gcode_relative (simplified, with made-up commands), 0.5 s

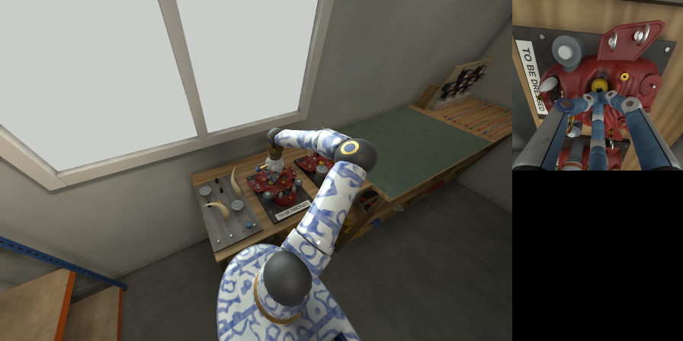R 466 -245 953, -4 -1 -100, 88 -47 -3, 0, tips 0 -6 147, 6 4 146, -6 4 147. Base. Camera 10 112 1612, 60 -34 -72, -49 -87 0

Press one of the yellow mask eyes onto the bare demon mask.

G91 G1 X-0.3 Y-2.3 Z-2.2 A1.8 B0.1 C0.0 S0.0
M100 (thumb) 0.0 -8.1 4.9
M100 (index) 8.9 5.3 6.1
M100 (middle) -9.1 6.2 5.9
